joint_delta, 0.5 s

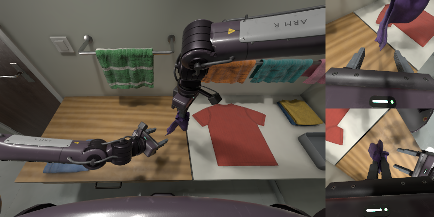R joints 123 25 -114 111 -71 24 119, 430 -78 1137, 0 0 -100, -82 58 0, 6. L joints 70 54 -120 129 11 -36 -113, 405 16 999, 57 -58 -58, -71 -70 0, 67. Torso joints 849. Base. Head 0 52. Camera 131 1 1553, 61 0 -79, 0 -100 0

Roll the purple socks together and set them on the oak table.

R500501500501500500501501 L511431545450421479582495 B500500500 E500500
